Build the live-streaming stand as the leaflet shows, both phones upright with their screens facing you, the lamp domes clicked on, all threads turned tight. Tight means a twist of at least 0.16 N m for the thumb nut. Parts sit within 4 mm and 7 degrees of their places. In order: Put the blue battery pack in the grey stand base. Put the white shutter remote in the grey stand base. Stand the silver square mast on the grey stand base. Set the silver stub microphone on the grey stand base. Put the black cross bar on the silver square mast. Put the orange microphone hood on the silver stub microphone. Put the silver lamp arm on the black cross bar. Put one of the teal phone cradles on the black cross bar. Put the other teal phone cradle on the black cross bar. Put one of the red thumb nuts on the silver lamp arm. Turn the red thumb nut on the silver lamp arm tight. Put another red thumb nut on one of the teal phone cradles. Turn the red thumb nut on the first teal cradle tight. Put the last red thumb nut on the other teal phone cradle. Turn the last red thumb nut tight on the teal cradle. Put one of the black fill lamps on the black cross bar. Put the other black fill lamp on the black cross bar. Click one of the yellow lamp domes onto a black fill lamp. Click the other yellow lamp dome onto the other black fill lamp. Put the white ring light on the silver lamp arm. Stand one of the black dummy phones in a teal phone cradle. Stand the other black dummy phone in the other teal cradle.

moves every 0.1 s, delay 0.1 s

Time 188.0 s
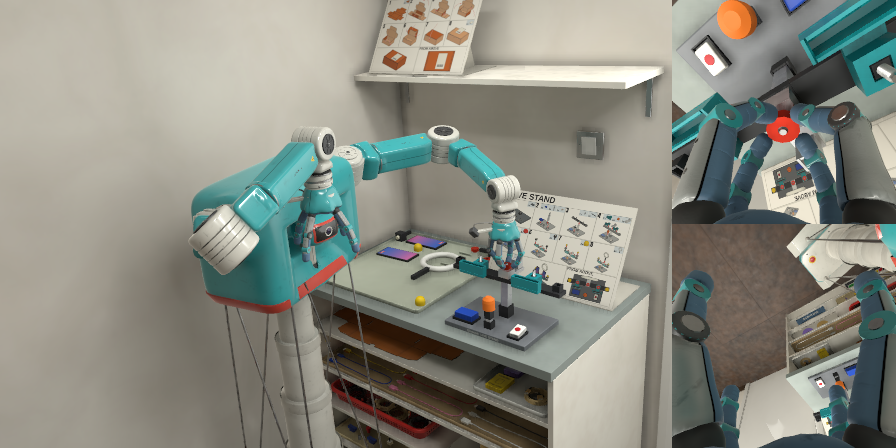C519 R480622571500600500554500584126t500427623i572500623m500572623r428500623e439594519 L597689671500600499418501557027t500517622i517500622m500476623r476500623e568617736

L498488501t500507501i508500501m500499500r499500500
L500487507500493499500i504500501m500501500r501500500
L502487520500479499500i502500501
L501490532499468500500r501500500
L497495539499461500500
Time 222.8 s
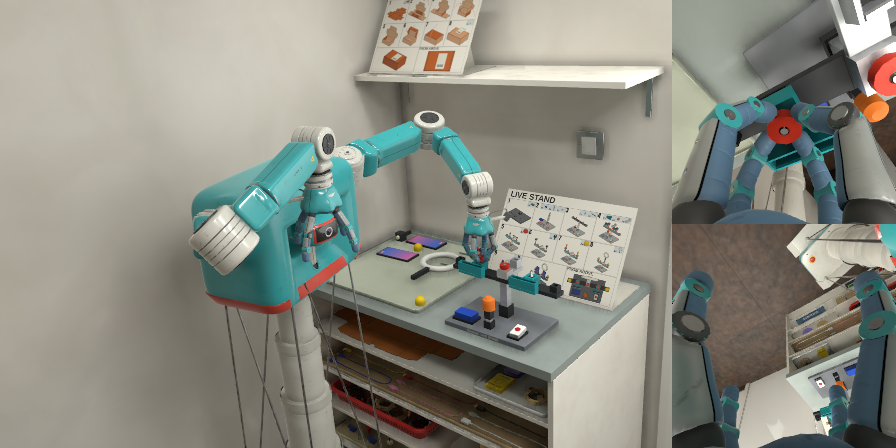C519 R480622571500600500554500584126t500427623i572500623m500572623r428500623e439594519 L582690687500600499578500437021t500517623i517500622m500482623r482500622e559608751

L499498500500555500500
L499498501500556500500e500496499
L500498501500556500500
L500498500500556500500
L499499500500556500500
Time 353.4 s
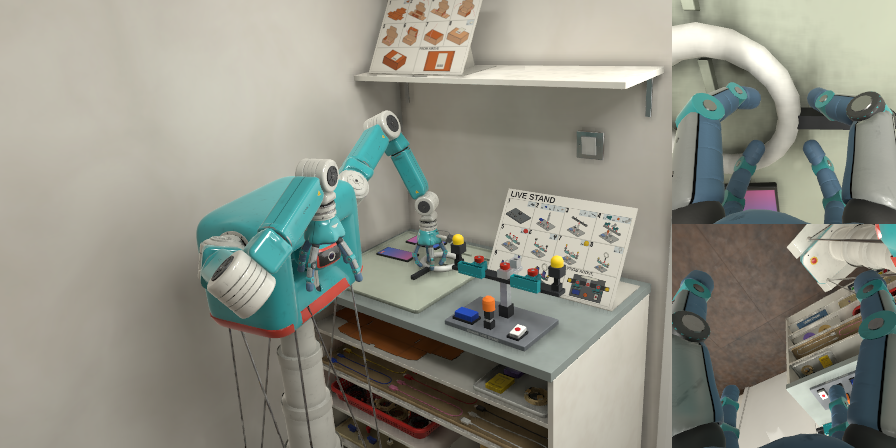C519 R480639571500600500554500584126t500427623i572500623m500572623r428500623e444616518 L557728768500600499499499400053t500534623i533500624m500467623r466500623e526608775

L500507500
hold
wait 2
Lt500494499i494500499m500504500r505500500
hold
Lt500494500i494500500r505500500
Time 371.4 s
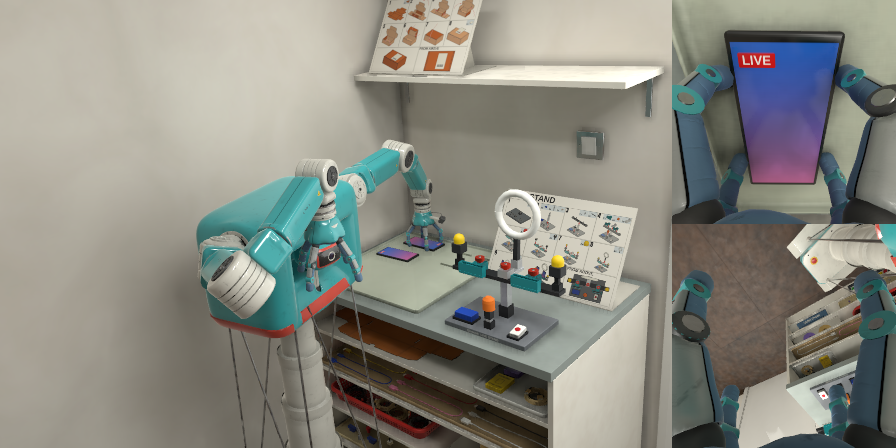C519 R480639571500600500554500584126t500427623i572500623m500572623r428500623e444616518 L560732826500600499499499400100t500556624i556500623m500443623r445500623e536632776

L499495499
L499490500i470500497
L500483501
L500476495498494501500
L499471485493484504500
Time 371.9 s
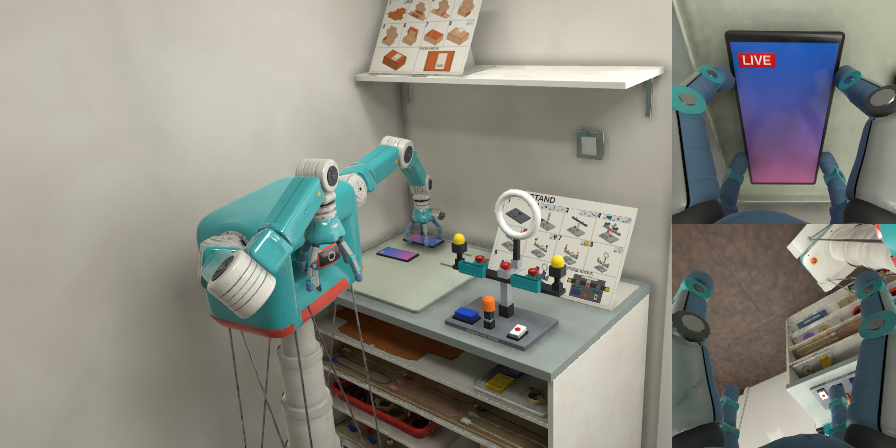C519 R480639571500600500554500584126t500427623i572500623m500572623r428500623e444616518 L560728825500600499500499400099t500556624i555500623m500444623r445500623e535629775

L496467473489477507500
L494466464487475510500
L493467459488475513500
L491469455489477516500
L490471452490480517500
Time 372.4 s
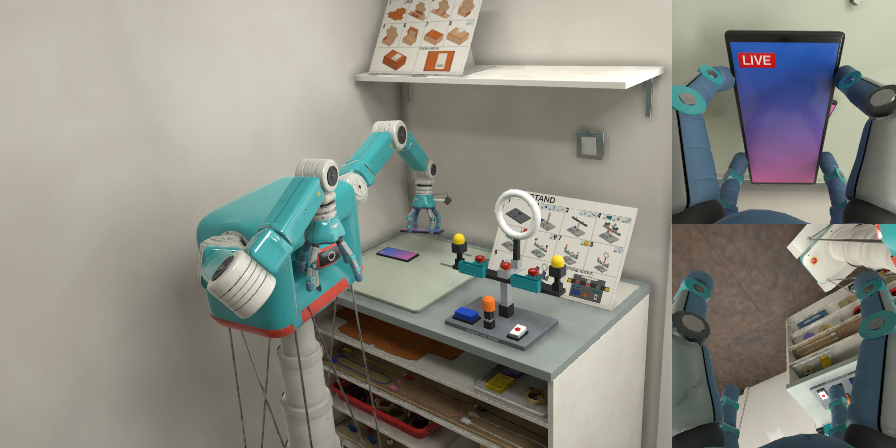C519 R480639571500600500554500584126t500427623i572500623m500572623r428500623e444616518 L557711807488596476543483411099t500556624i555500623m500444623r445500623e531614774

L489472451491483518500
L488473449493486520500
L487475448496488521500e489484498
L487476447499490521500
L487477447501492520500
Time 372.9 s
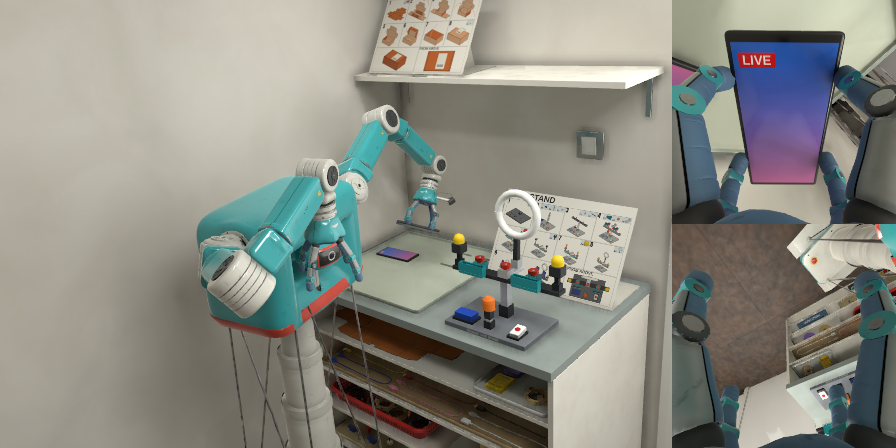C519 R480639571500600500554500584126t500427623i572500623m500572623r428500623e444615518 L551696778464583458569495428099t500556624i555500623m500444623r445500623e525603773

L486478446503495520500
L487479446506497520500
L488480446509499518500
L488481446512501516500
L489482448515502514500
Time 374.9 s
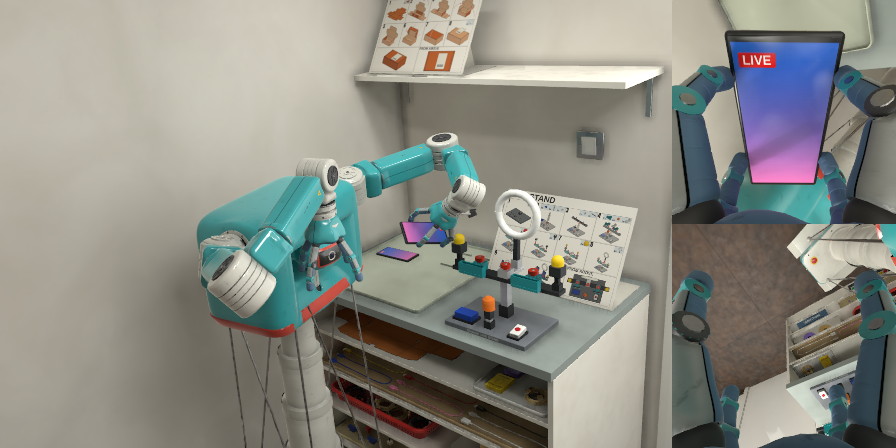C519 R481639571500600500554500584126t500427623i572500623m500572623r428500623e444615518 L548668690457569559574564479099t500556624i555500623m500444623r445500623e568622734

L519493469516507474500i470501497m498530498r530501497e500465437
L521493469514507472500i470501497m498530498r530501497e494469437
L523495469513507470500i470501497m498529498r530501496e488471438
L525497470511507470500i470501497m498529498r530501496e482474440
L527497470509508469500i470501497m498529498r530501496e476476441
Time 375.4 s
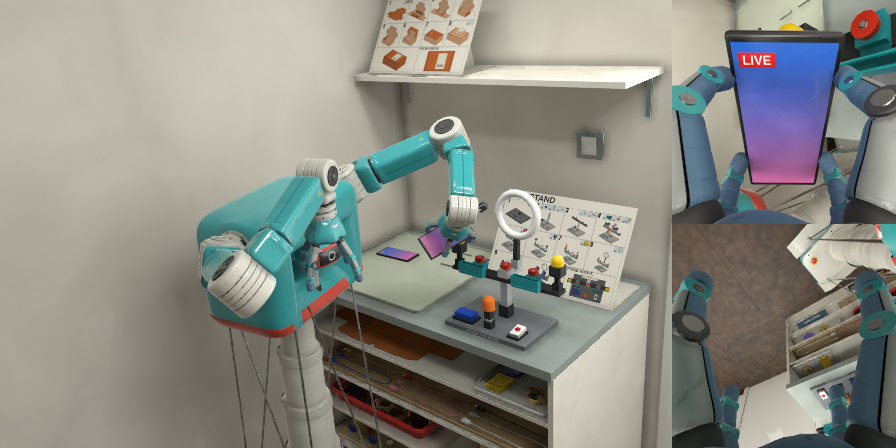C519 R480639571499600500554500584126t500427623i572500623m500572623r428500623e444615518 L561666674500559581595524482098t500556624i555500623m500444623r445500623e567604700

L528497472507509468500i470501497m498529498r530501497e470479443
L530498473505510468500i470502497m498529498r530502497e467485445
L532498474504510468500i470502497m498529498r530502496e471497452
L534499475503511468500i470502497m498529498r530502496e480510461
L536502477502512468500i470502497m498529498r530502497e487518469
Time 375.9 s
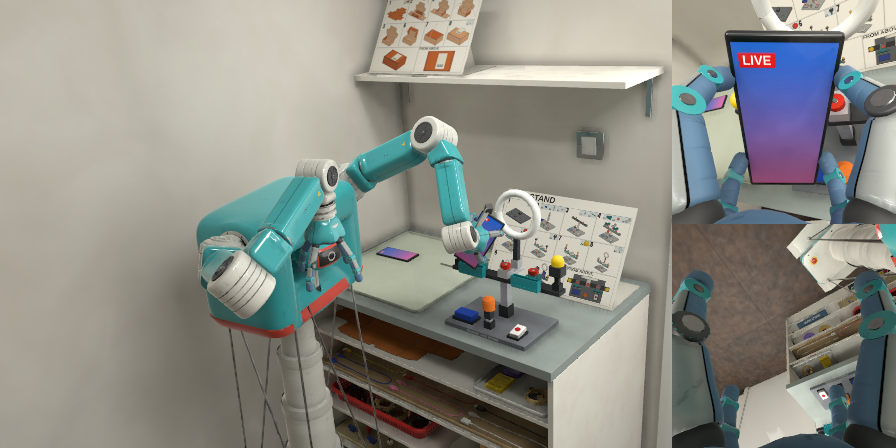C519 R480639571500600500554500584126t500427623i572500623m500572623r428500623e444616518 L579665659543535583589470466098t500556624i555500623m500444623r445500623e553595669

L537503479500513470500i470502497m498530498r530502497
L536505482499513473500i470502497m498530498r530502496
L532507486499511477500i470502497m498530498r530502496e501527487
L525510492499508483500i470502497m498530498r530502497e504526492
L516511497500505490500i470502497m498530498r530502497e504521496
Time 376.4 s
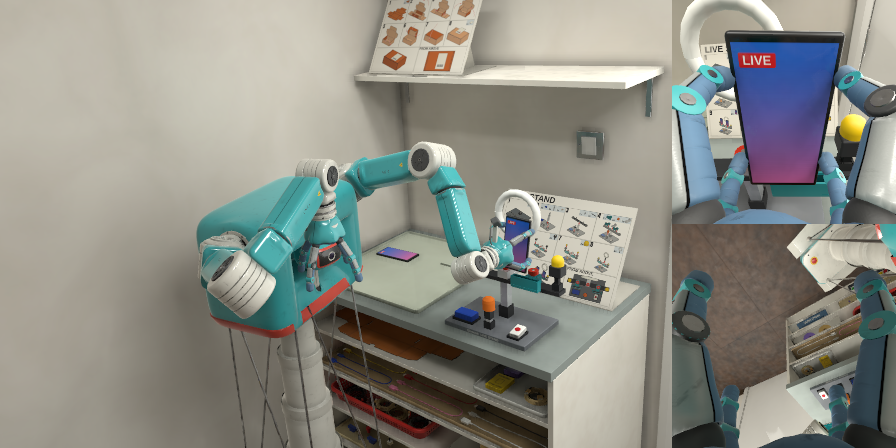C519 R480639571500600500554500584126t500427623i572500623m500572623r428500623e444615518 L599667648571505571554433450098t500556624i555500623m500444623r445500623e549607656

L507506499500503496500i470502497m498530498r530502497
Li470502497m498530498r530502496
Li470502497m498530498r530502496
L499499502500500500500i470502497m498530498r530502497
Li470502497m497530498r530502497
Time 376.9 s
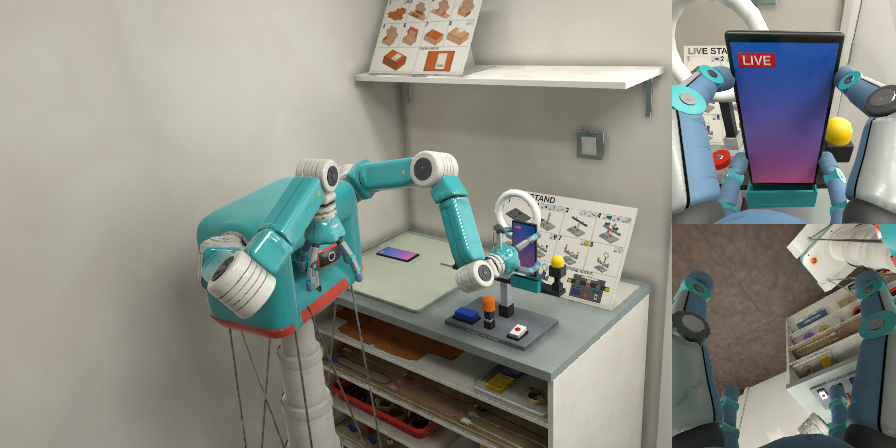C519 R480639571500600500554500584126t500427623i572500623m500572623r428500623e444616518 L603669648573501568548429448098t500556624i555500623m500444623r445500623e550612655

L501500503499499500500i470502497m497530498r530502497
L501500504i470502497m497530498r530502496
L501500504i470502497m497530498r530502496
L500501502i470502497m497530498r530502497
L499503501i470502497m497530498r530502497
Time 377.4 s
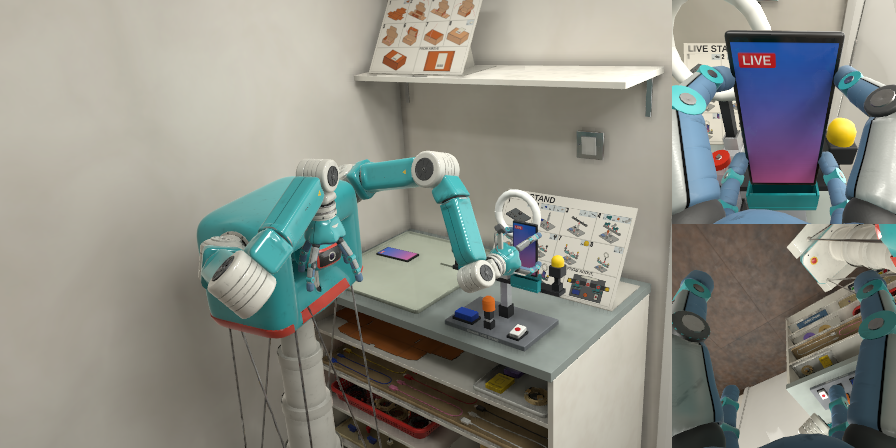C519 R480639571499600500554500584126t500427623i572500623m500572623r428500623e444616518 L603670649573501568549429449098t500556624i555500623m500444623r445500623e550613656

L498504500i470502497m497530498r530502497
L499505500i470502497m497530498r530502496
L499506501i470502497m497530498r530502496
L499507501i470502497m497530498r530502497
L498508500i470502497m497530498r530502497
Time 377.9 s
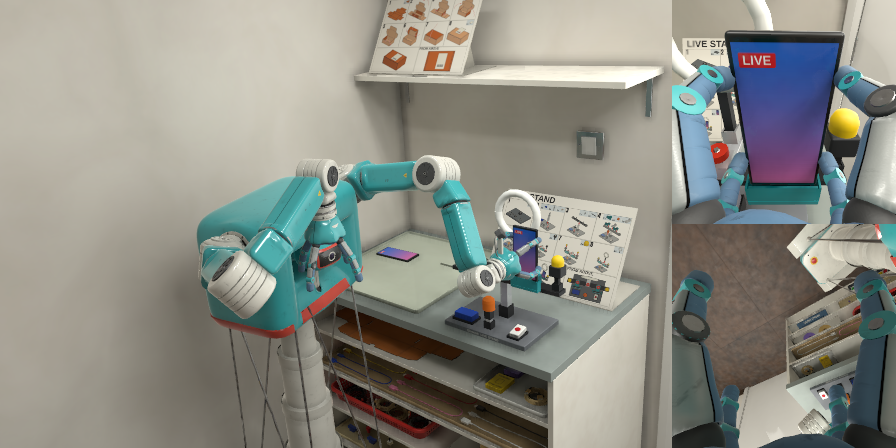C519 R480639571499600500554500584126t500427623i572500623m500572623r428500623e444616518 L603674649573501569549429449098t500556624i555500623m500444623r445500623e551615655

L498509500500500499500i470502497m497530498r530502497
L498508500i470502497m497530498r530502496
L498506500i470502497m497530498r530502496
L498503500i470503497m497530498r530502497
Li470503497m497530498r530503497
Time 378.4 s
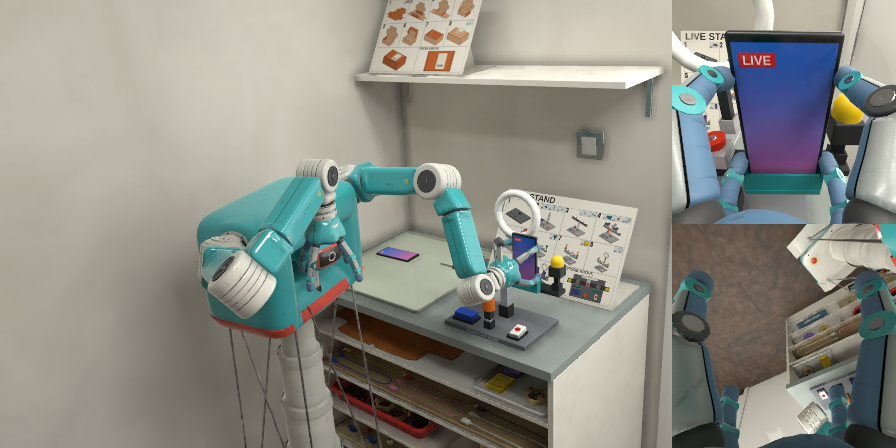C519 R481639571499600500554500584126t500427623i572500623m500572623r428500623e444616518 L603679649573501569548429449098t500556624i555500623m500444623r445500623e551620654

L499499500i470503497m497530498r530503497
Li470503497m497530498r530503496
Li470503497m497530498r530503496
Li470503497m497530498r530503497
Li470503497m497530498r530503497
L498498501i470503497m497530498r530503497
L498498502i470503497m497530498r530503496
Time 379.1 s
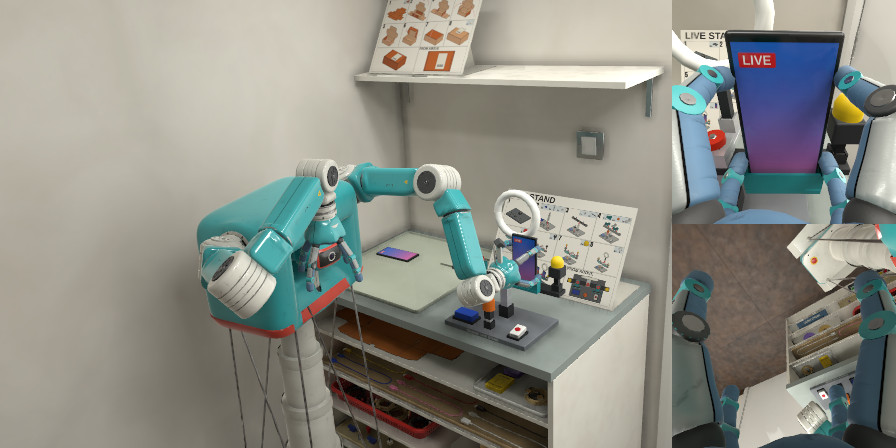C519 R480639571500600500554500584126t500427623i572500623m500572623r428500623e444616518 L603679648573501568548429449098t500556624i555500623m500444623r445500623e551621654

Li470503497m497530498r530503496
Li470503497m497530498r530503497
Li470503497m497530498r530503497
Lt500483500i473503498m497527499r528503498
Lt500493500i488501500m499512500r513501500
L499499500t500501500i501500500m500499500r499500500
L498499500t500502500i502500500m500498500r498500500
Lt500503500i502500500m500498500r498500500
L498498499t500503500i503500500m500497500r497500500
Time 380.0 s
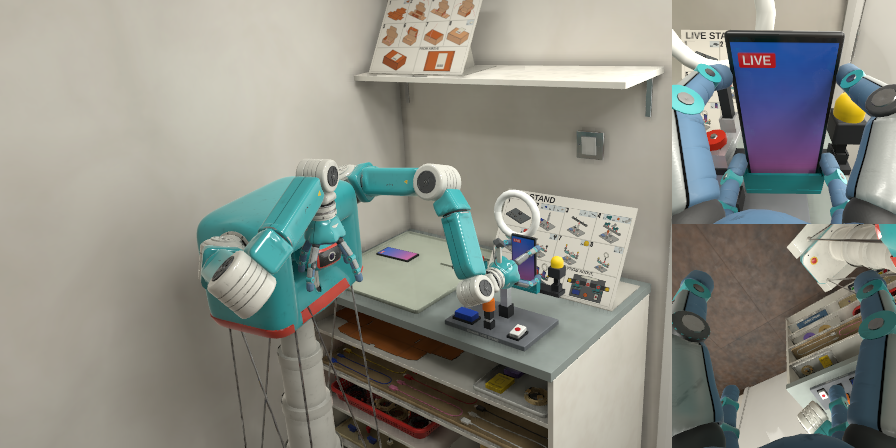C519 R480639571499600500554500584126t500427623i572500623m500572623r428500623e444616518 L602679648573501569548429449103t500558624i557500623m500442623r443500623e551620654

L498498499t500509500i509500500m500490500r490500500
L496498498t500512499i512500500m500487500r487500500
L495499497t500507500i508500500m500493500r491500500
L491499493t500502500m500499500r497500500
L487499490r501500500
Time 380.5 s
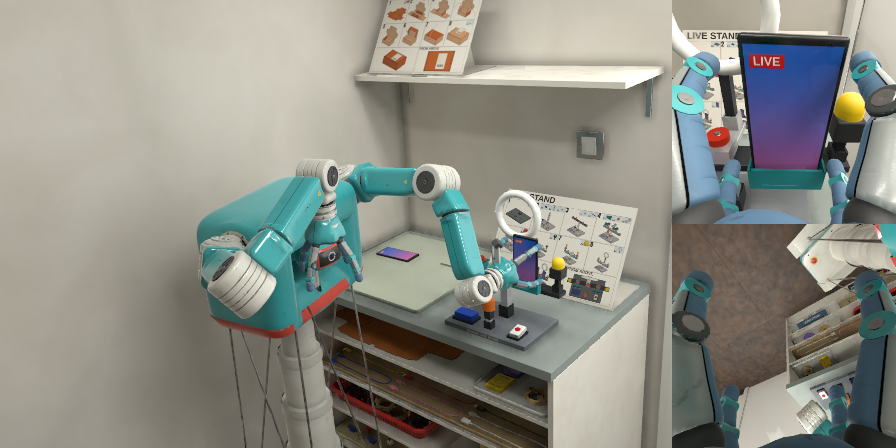C519 R480639571500600500554500584126t500427623i572500623m500572623r428500623e444616518 L601679647573500569548429449126t500570623i569500623m500429623r430500623e550621653

L485498487t500499500
L484498487
L480492493502497508500
L475484500505492519500
L473477509504488527500
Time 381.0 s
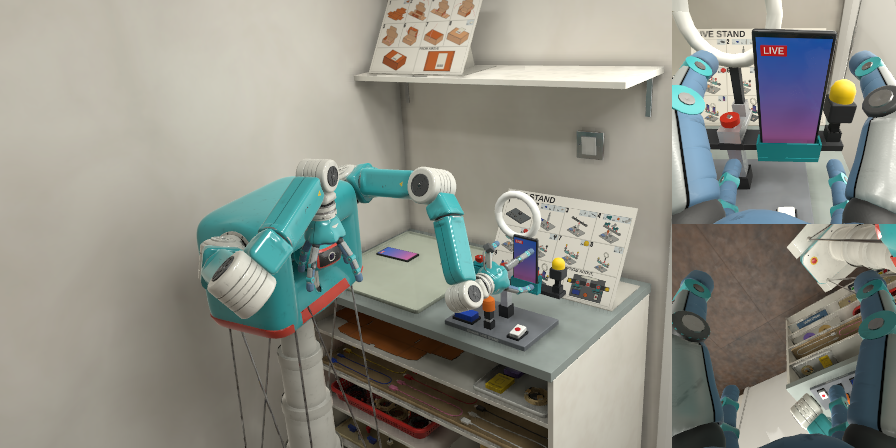C519 R480639571499600500554500584126t500427623i572500623m500572623r428500623e444616518 L593678641572503570552432449124t500569623i569500623m500431624r431500623e547620650

L472475516501486530500e506463518
L472476519498486531500e504460521
L473479521496487530500e507465526
L473481522493487530500
L474484523491487529500
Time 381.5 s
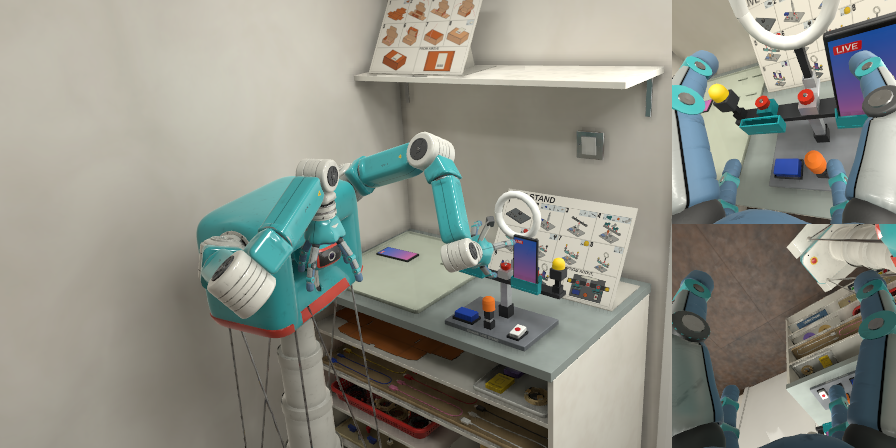C519 R480639571500600500554500584126t500427623i572500623m500572623r428500623e444616518 L577667649543536583590472466124t500569623i569500623m500431623r431500623e549601660

L475486524489488527500
L475488525488488526500
L476489525486488525500
L476491525485488524500
L476493526484487523500
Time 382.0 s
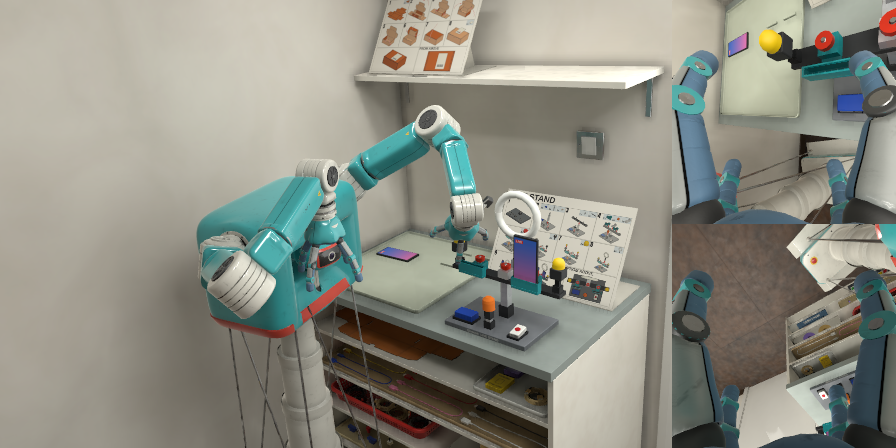C519 R480639571500600500554500584126t500427623i572500623m500572623r428500623e444616518 L562661662499565576598516488124t500569623i569500623m500431623r431500623e558591685

L477495526484487522500
L478497527483486520500
L478499527483485518500
L479501528483484516500
L480502529483484515500
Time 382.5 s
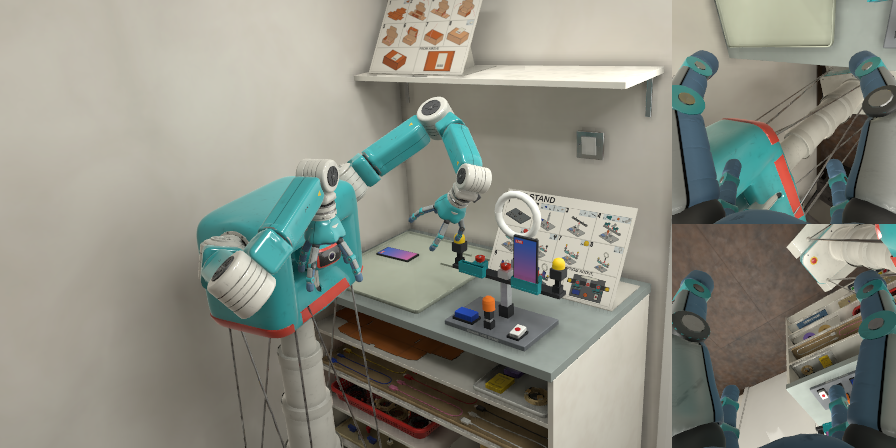C519 R480639571499600500554500584126t500427623i572500623m500572623r428500623e444616518 L549659675455576546586551500124t500569623i569500623m500431623r431500623e562593717

L481504530482483514500
L482506531483481512500
L483507533485480510500
L484509534486479508500
L485511535487478506500
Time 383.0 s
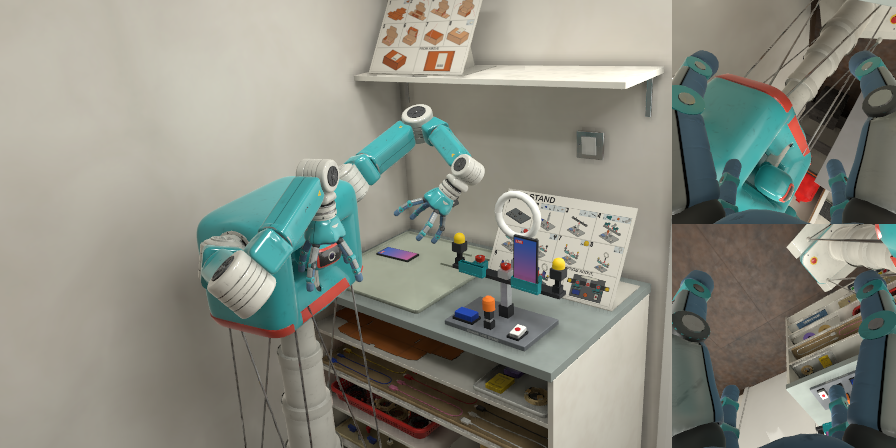C519 R480639571499600500554500584126t500427623i572500623m500572623r428500623e444616518 L538662690429570501570571507124t500569623i569500623m500431623r431500623e551604754

L487513537489476505500
L488514540491475503500
L489516542493475502500
L490519545496475501500e425512525
L492520547499474499500e430495512
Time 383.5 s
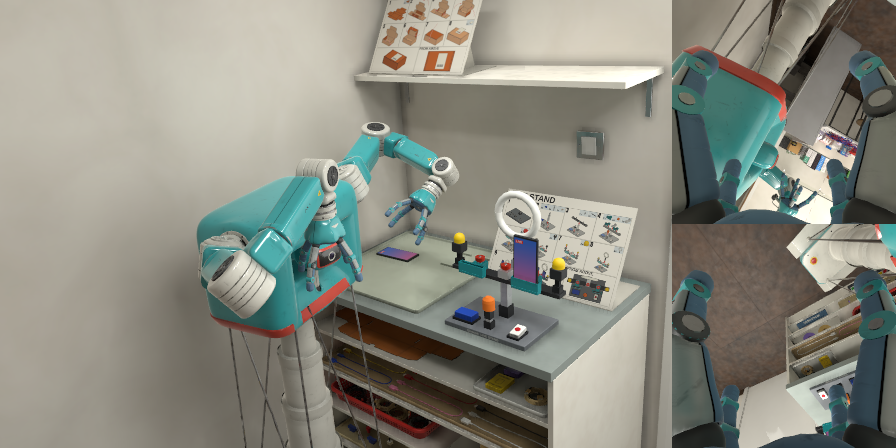C519 R480639571499600500554500584126t500427623i572500623m500572623r428500623e444616518 L531670709434560455558579520124t500569623i569500623m500431623r431500623e515619781

L494519545502476498500e444482502
L495517541504480498500e463474495
L497517539506482498500e483461488
L499518540508482498500e497456484
L499521544510482497500e504463484
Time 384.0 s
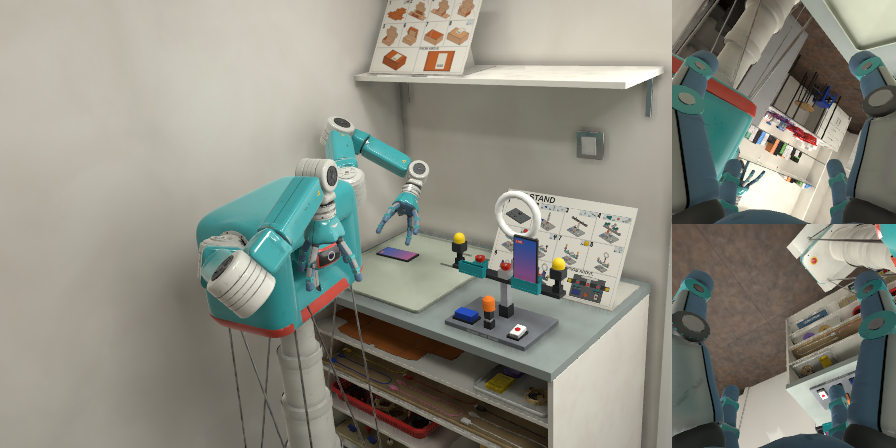C519 R480639571500600500554500584126t500427623i572500623m500572623r428500623e444616518 L528681732460564434546576546124t500569623i569500623m500431623r431500623e490608781

L498524549512481497500e506474487
L499525553514481497500e513479488
L500526555516482497500e522482489
L501527555518484497500e529488491
L502527553519485497500e532495494
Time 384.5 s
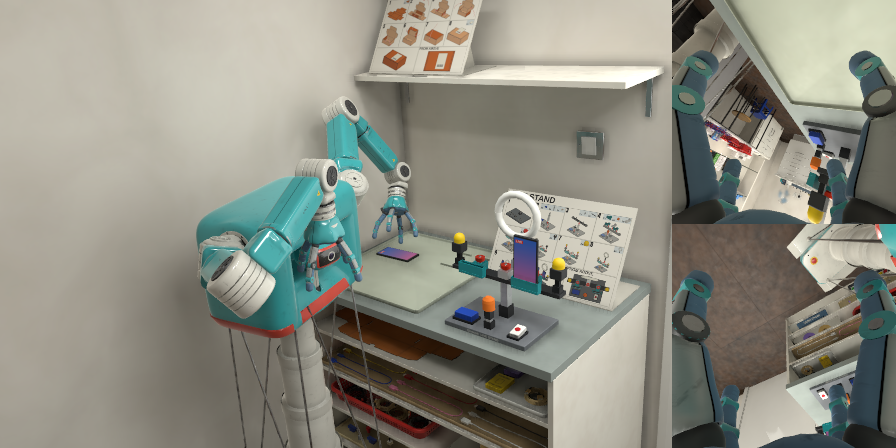C519 R480639571500600500554500584126t500427623i572500623m500572623r428500623e444616518 L528695759486580441528560575124t500569623i569500623m500431623r431500623e496593774

L502527553519487498500e531503497
L502528553520488499500
L503529552520489499500
L504529551520491499500
L504529546518492499500
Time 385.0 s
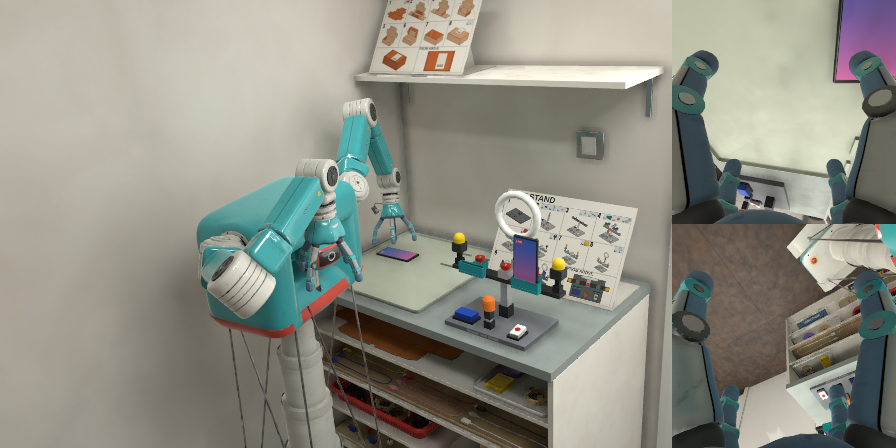C519 R480639571500600500554500584126t500427623i572500623m500572623r428500623e444616518 L529711789500596472507528596124t500569623i569500623m500431623r431500623e510596774

L505527540516494500500
L504521530512496500500e524520501
L502515518508497500500e521515499
L500510510e514511499
L500507505502500500500
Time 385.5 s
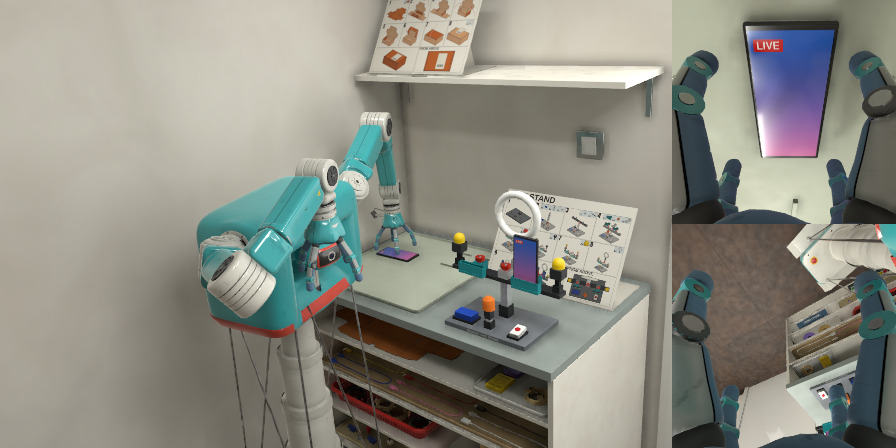C519 R480639571500600500554500584126t500427623i572500623m500572623r428500623e444615518 L531725808501600497497503600124t500569623i569500623m500431623r431500623e522607776

L500504502501500500500
hold
hold
hold
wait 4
L500501499
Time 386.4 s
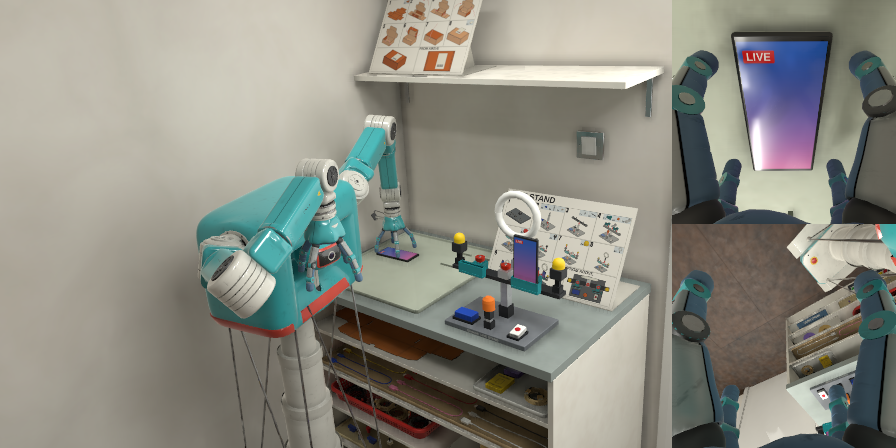C519 R480639571500600500554500584126t500427623i572500623m500572623r428500623e444615518 L531727810501600499497501600124t500569623i569500623m500431623r431500623e524610776

L500504499
L500508499
L500509500
L500508500
L500506500
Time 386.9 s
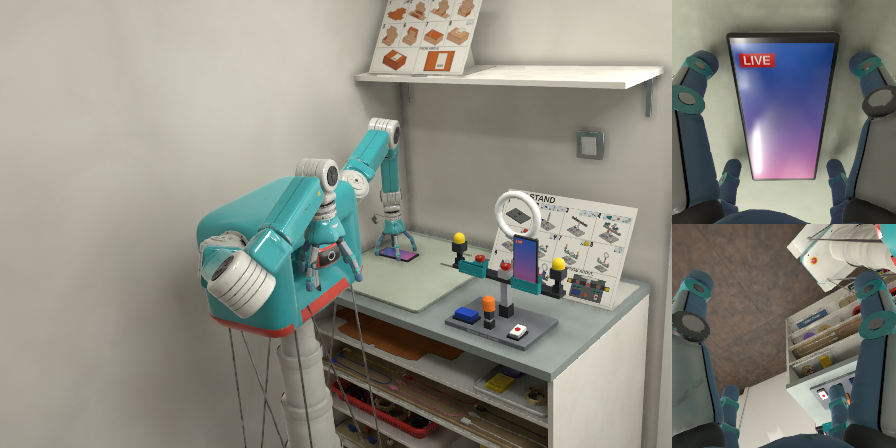C519 R480639571500600500554500584126t500427623i572500623m500572623r428500623e444615518 L531731809501600499497501600124t500569623i569500623m500431623r431500623e527613776

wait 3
Lt500496500i496500500m500504500r504500500
Li495500500r505500500
Lt500496500i495500500m500505500r505500500
Lt500496500i494500500m500505500r505500500
Li494500500m500505500r505500500
Lt500497500i494500500m500505500r505500500
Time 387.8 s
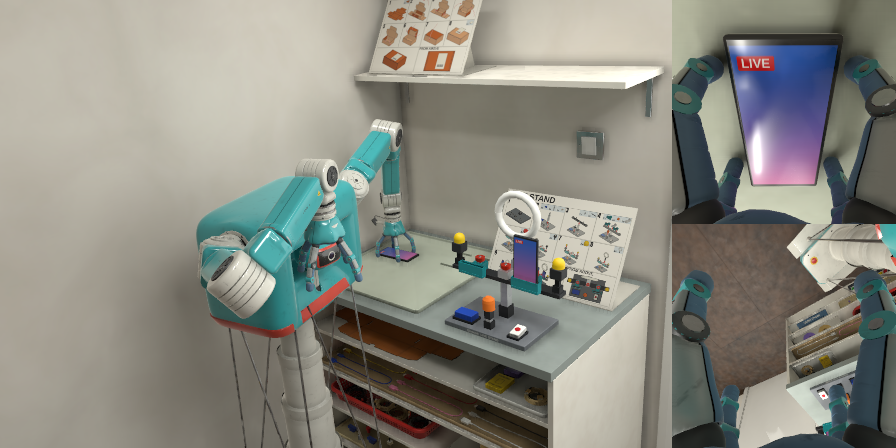C519 R480639571500600500554500584126t500427623i572500623m500572623r428500623e444615518 L531732809501600499497501600114t500563623i563500623m500436623r438500623e528614776

Lt500497500i494500500m500506500r505500500
Lt500497500i493500501m500506500r505500500
Lt500497500i493500501m500506500r506500500
Lt500497500i493500501m500506500r506500500
Lt500497500m500501501r501500501
Lt500496500i498500501
Lt500497501i492500501m500509501r509500501
Lt500489501i480500501m500523500r522500500
Lt500482500i469500498m500533497r533500497
Lt500480499i467500497m500533496r533500496
L501500499
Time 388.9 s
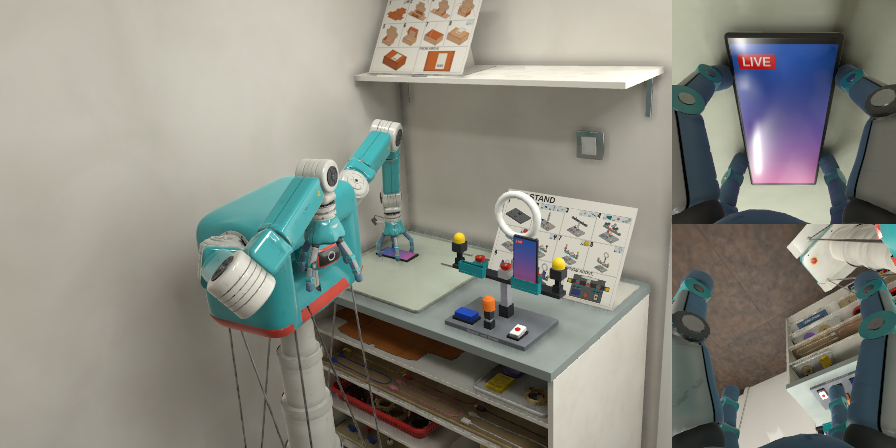C519 R480639571500600500554500584126t500427623i572500623m500572623r428500623e444615518 L531732809500600499497501600098t500556624i556500623m500444623r445500623e528614776

L501497499i469500497m500532497
L501493499
L500486500
L499481499499501501500e492485499
L498483492493508505500e501491496
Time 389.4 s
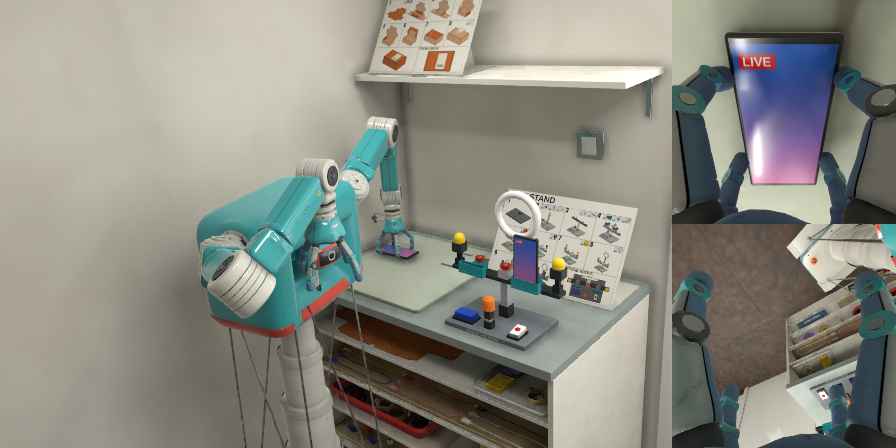C519 R480639571500600500554500584126t500427623i572500623m500572623r428500623e444616518 L531728809500600499497501600098t500556623i555500623m500445623r445500623e525611776

L497487484486515509500
L497487474482519512500
L497483465480519514500
L496479461482519515500
L496478458483518515500
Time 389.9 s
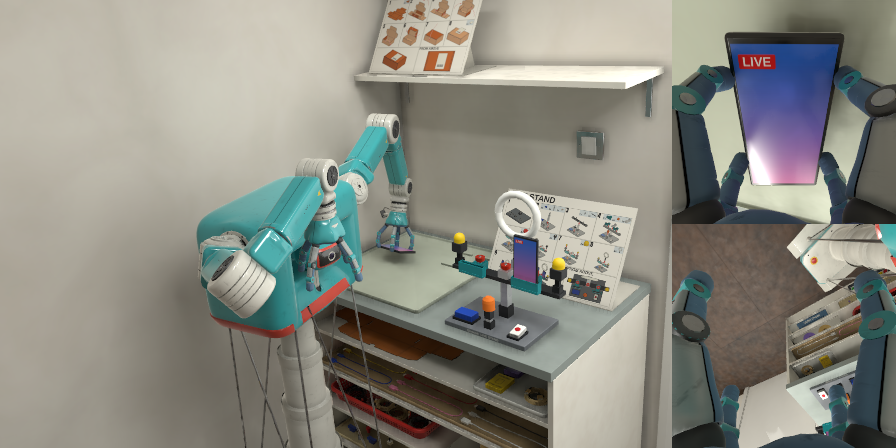C519 R480639571500600500554500584126t500427623i572500623m500572623r428500623e444616518 L529720795477594474523532592098t500556623i555500623m500445623r445500623e526608775

L497477455485518516500
L497476453488518517500
L497475452491518517500
L498475451493519516500
L499474452496519515500
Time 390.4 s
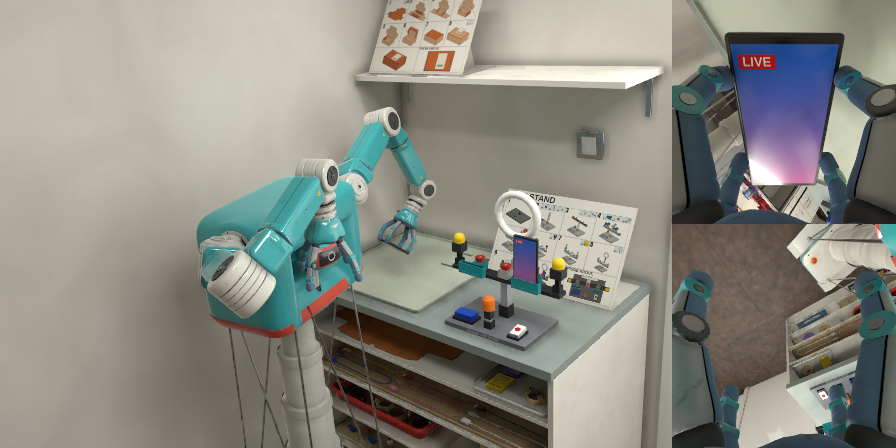C519 R480639571500600500554500584126t500427623i572500623m500572623r428500623e444616518 L527707770440574468537560570098t500556623i555500623m500445623r445500623e526604773

L500474452499519515500i470499497m499532497r532499497
L501475451502520514500i470499497m499532497r532499497
L502475452505520512500i470499497m499532497r532499497
L503475453508520510500i470499497m499531497r532499497
L503476454510521508500i470499497m498531497r532499497
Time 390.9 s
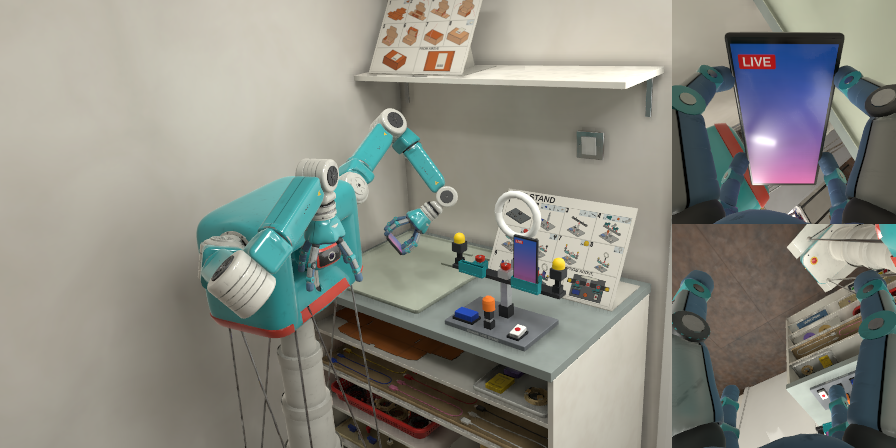C519 R480639571500600500554500584126t500427623i572500623m500572623r428500623e444616518 L528693744417556498545569557098t500556623i555500623m500445623r445500623e530607772

L504477456512521506500i470499497m498531497r532499497
L506478458513520504500i470499497m498532497r532499497e538536481
L507479458514520501500i470498497m498532497r532498497e542535471
L508480460514520499500i470498497m498531497r532498497e542531462
L507484466513517497500i470498497m498531497r532498497e538514454
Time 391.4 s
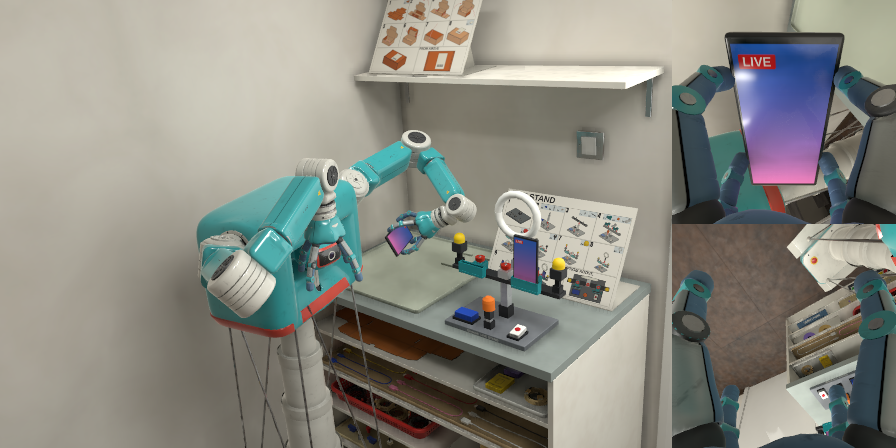C519 R480639571500600500554500584126t500427623i572500623m500572623r428500623e444615518 L531681722422545544563559551098t500556623i555500623m500445623r445500623e549625764

L507486471512515496500i470498497m498531497r532498497e533496450
L507486472511515495500i470498497m498531497r532498497e529483445
L509486471512516493500i470498497m498531497r532498497e525477437
L511486469512517490500i470498497m498531497r532498497e519473432
L512486468512519487500i470498497m498531497r532498497e511470428
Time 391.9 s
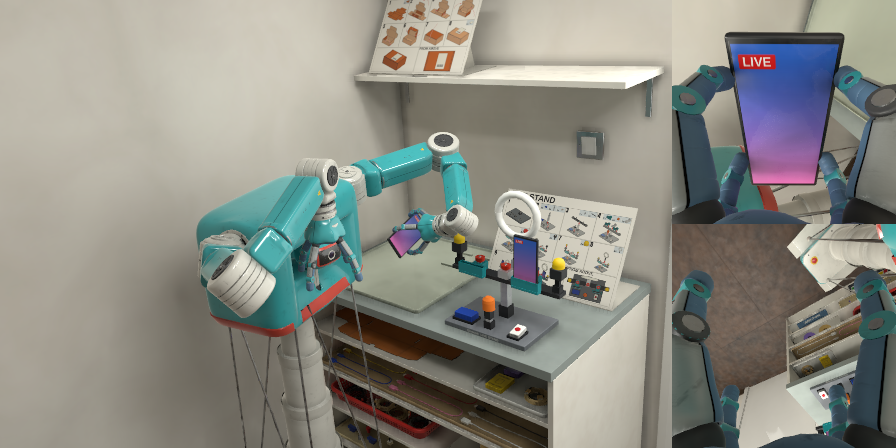C519 R480639571500600500554500584126t500427623i572500623m500572623r428500623e444615518 L537674707445537575582540540098t500556623i555500623m500445623r445500623e567622735

L512486468512520485500i470498497m498531497r532498497e502466426
L513487469512520483500i470498497m498531497r532498497e492466425
L514488471510520482500i470498497m498531497r532498497e484470430
L515489472508520480500i470498497m497531497r532498497e479474437
L517491474507521479500i470498497m497531497r532498497e476479444
